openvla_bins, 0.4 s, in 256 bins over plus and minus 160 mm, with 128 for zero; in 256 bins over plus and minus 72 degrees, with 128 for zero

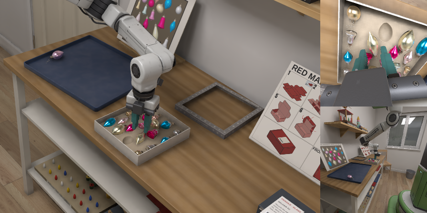R -62 64 1635, -8 81 58, -93 -27 25, 30. Base. Camera 1087, 9 -81 -59

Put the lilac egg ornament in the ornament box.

86 81 159 132 95 104 109 128 128 128
